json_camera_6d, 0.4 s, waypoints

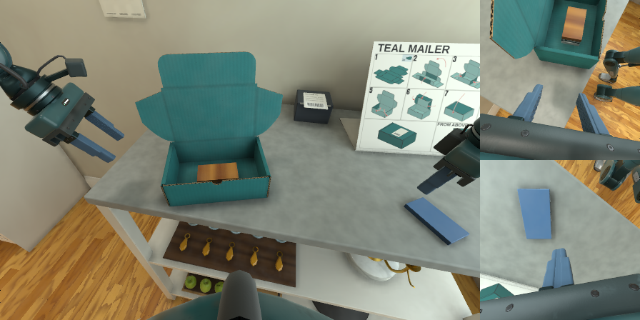R 369 52 410, -8 64 77, -83 38 -40, 0. L -269 -32 439, 48 55 68, 10 74 -67, 56. Base. Head 0 42. Camera 406, 0 -74 -67
{"right": {"position": [0.369, 0.052, 0.410], "rotation": [0.551, 0.670, -0.498, -0.831, 0.382, -0.404], "gripper": 0.000}, "left": {"position": [-0.269, -0.032, 0.439], "rotation": [0.870, -0.392, -0.299, 0.102, 0.737, -0.668], "gripper": 0.056}, "base": [0.000, 0.000, 0.000], "head": [-0.002, 0.733]}

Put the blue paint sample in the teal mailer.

{"right": {"position": [0.427, 0.087, 0.398], "rotation": [0.377, 0.757, -0.533, -0.924, 0.265, -0.277], "gripper": 0.048}, "left": {"position": [-0.269, -0.031, 0.439], "rotation": [0.870, -0.392, -0.299, 0.102, 0.737, -0.668], "gripper": 0.056}, "base": [0.000, 0.000, 0.000], "head": [-0.004, 0.732]}
